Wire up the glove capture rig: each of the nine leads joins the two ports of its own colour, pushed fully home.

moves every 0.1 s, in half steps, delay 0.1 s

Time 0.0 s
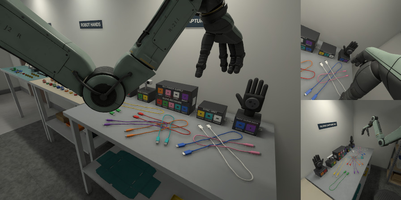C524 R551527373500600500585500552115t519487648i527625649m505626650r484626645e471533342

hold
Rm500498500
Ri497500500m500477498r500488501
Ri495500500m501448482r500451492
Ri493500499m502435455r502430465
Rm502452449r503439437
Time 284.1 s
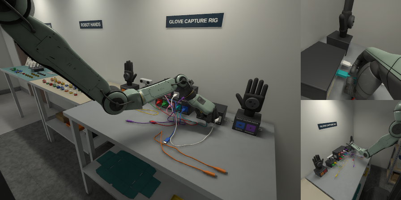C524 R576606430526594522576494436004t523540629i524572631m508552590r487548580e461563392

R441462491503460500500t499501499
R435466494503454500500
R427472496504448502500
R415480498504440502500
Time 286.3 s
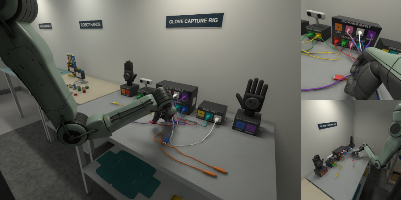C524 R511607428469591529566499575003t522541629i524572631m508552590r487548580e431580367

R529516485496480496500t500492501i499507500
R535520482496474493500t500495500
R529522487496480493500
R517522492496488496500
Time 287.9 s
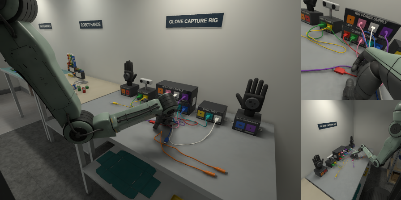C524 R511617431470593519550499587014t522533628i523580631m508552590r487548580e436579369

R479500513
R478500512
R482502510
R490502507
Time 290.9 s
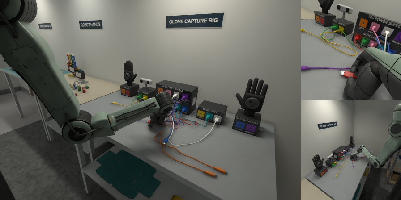C524 R503617434468593515538499593003t522539627i525569630m508552586r487548576e434580370

Rt501505499i501494498r500500497
Rm500500496r500501497
Rm500500496r500501497
Rt501507497i502492496r500501497
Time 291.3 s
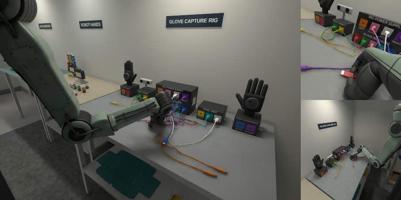C524 R503617434468593515538499593004t522539628i524570631m508552582r487549573e434580370

R500498500t501512496i502488494m500500497r500501497
R501490499t501513495i502487493m500501497
R503478500t501509497i502490495r500501498
R504466499m500501498r500501498
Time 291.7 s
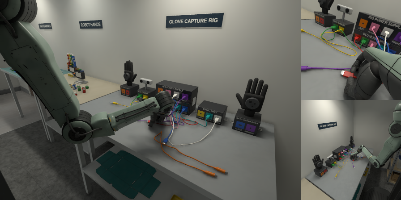C524 R503616434468593515538499593003t522539628i524569631m508553578r487550569e434580370

R503466497r500501499
R501474499
R500486500
R501494501
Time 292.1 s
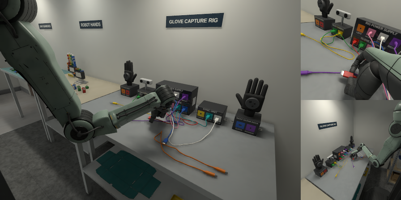C524 R504609433468594515538499592004t522539628i525569631m508554576r487551567e436579370

hold
hold
hold
R494498505t502511495i502488494
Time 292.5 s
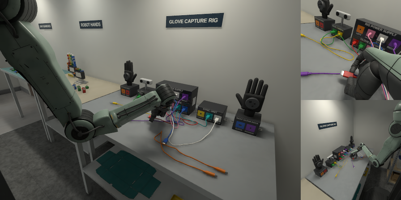C524 R504609434468593515538499593004t522539628i525569631m508554576r487551567e436579370

R485496511500502500500t502512495
R475494520500506500500i501488493
R464492529500508500500
R454490536500508500500
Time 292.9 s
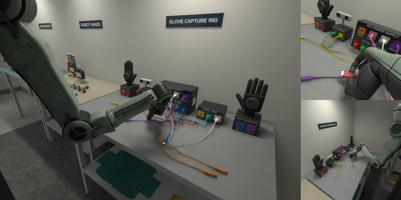C524 R500608437468593515541499591003t522539628i525569631m508554576r487551567e433580370

R448488541503510500500t503514494i503486492
R448488544503512500500t503517492i504483490
R445488544500510500500t503519490i504481488
R445490544500510500500t504522489i505479487
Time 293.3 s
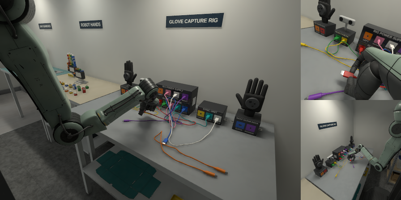C524 R489605446469593518548498588003t522539628i524569631m508554576r487551567e425581370

R447494545501510501500t504524487i505478485
R447496545501508501500t504525487i505477484
R448496547500506500500
R448498547500508500500
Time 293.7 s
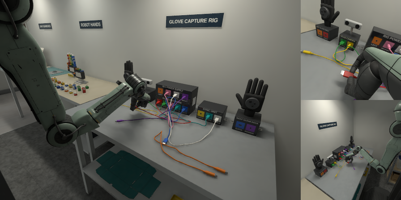C524 R477604456470593520554499584002t521540628i525569631m508554576r487551567e418582368

R448498547503508500500
R447498545503508500500
R448498544500506500500
R454498541500506500500
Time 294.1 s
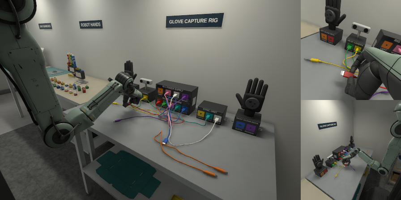C524 R465603467472593522559498581002t521540628i525569631m508554576r487551567e414583367

R461496535501506501500
R472498525
R482498516501502499500
Rt505523487i505478485
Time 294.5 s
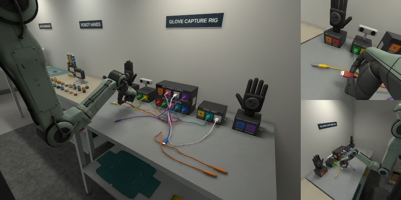C524 R457603474472593523561498579002t521540628i525569631m508554576r487551567e413583368

Rt504519490i503481488m500501499r500501499
R500500500501500501500t504515492i503485491m500501498r500501498
Rt503511495i502489494
hold
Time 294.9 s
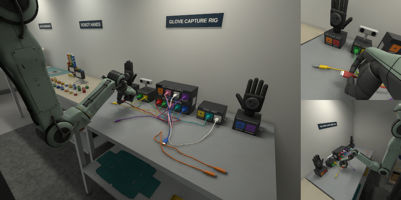C524 R457603474473593524562498579003t521540628i525569631m508555574r487552566e412583368

Rm500500501r500500501
hold
R496500504500502500500
R490500509500506500500
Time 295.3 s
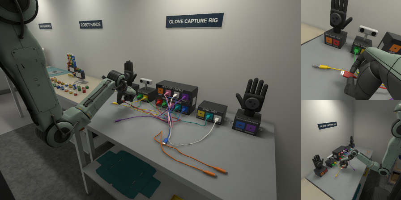C524 R457603474473593524562498579004t522539629i524569631m508555575r486552567e412583368

R481500520500510500500
R474500528499512499500
R468500537499516499500t503513494i503487493
R462498542500520500500t503516492i503485491
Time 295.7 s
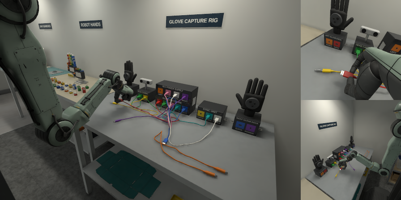C524 R452603479475593525568498573004t522539629i524569631m508555575r486552567e412583368

R460500542501520501500t503518490i503483489
R461500543500522500500t504521489i502481487
R464500543500524500500t504523488i502479486
R467500544500526500500t505525486i505477485
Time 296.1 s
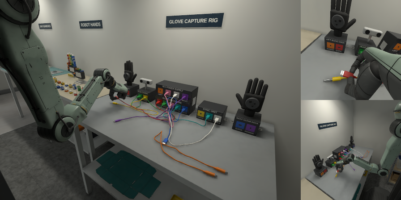C524 R444603489480593529579498561003t522540628i525568630m508555575r486552567e411583373

R469500544500528503500t504525484
R472500544500532503500t504526484i505479486
R475500544499534501500
R475500544500534500500
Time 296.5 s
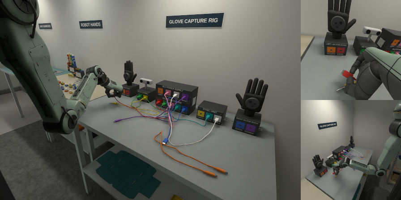C524 R438603499486593533591499541002t523539630i525567630m508555575r486552567e411581382

R477498540500530500500
R481498533500526500500
R487498525499518501500
R492500515499512501500
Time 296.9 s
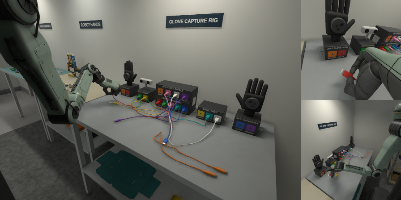C524 R433603507493593535598499520002t523540630i525567630m508555575r486552567e408578394

R495500507t503525484i504480488
R499500501500502500500t502521487i503484491m500500499r500500499
Rt502517489i503487493m500500498r500501498
Rt501513492i501491496r500500499
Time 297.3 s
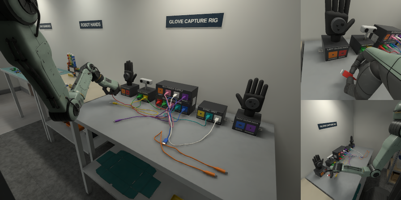C524 R433603509494593535599500516002t523540630i526567630m508555575r486552566e407577397

Rm501500500
Rm500500501r500500501
hold
R500500500
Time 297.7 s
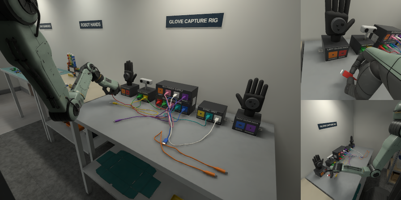C524 R433603509494593535599500516003t521539629i524567631m508555574r487552566e407577397

R500508503500498500500
R500518508500496500500t503513492i502491495m500499501r500499501
R499532514501490499500
R497542521501486499500
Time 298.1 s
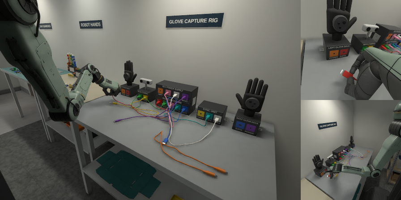C524 R433606510493593535598500519003t522539629i525567631m508554575r487552567e408577397

R498546518501488499500t503516491i502489494
R496542514501490499500t503518489i502487493
R497530508t504521487i503484491
R498516504t504523485i503482489
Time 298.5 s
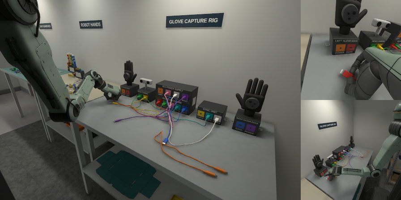C524 R432615514491593535596499527002t522539629i525568630m508554575r487552567e408577397

R500510500t504521487i503484491
Rt505523486i504482490
Rt504525484i503480488
Rt504526483i503479487
